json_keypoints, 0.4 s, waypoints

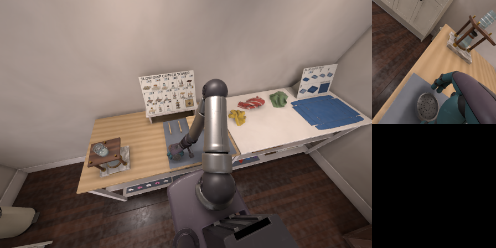R 374 81 46, 1 0 -100, 10 99 0, 66, tips 15 7 124, 23 88 125, 6 88 125, -10 40 65, -21 39 59. Base. Camera 13 130 920, 57 -19 -80, -32 -95 0
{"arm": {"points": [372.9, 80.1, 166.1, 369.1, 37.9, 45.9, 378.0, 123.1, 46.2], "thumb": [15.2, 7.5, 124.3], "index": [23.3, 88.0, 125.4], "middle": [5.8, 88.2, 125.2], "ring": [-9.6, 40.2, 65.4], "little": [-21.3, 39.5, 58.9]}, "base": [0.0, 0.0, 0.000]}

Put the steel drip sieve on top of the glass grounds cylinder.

{"arm": {"points": [373.6, 79.6, 149.5, 370.0, 38.3, 29.4, 378.7, 121.5, 29.7], "index": [23.3, 86.0, 125.4], "middle": [5.8, 86.2, 125.2], "ring": [-9.9, 40.3, 65.9], "little": [-21.4, 39.2, 59.4]}, "base": [-0.1, 0.2, 0.000]}
